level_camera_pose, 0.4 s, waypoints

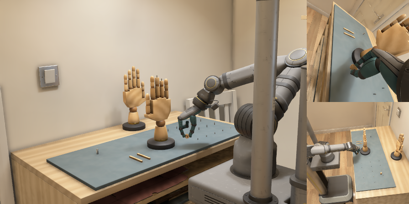R 115 412 1297, -1 100 0, -100 -1 0, 4, tips 13 27 104, 13 50 105, 5 37 54. Base. Camera 474, -1 21 98, 100 3 0
R529603574499600500400499500004t500500500i500500500m500500500 B500500500

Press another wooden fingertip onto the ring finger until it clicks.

R550604591500600501404499529000t501509497i502491497
